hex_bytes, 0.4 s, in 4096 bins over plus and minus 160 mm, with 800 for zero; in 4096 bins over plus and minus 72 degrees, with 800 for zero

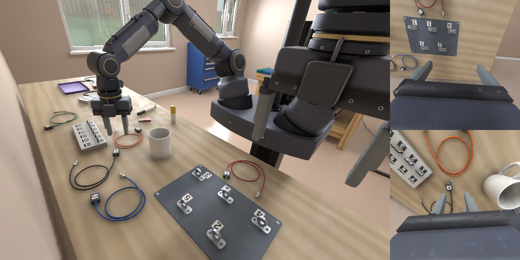R -253 327 523, 1 100 0, 99 -1 13, 44. L 148 134 188, 0 100 0, 69 0 -72, 110. Base. Camera 426, 3 51 86, 100 -5 0

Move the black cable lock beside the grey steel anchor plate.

80172E90C7FE7FD78799C800800800800800800000800800800
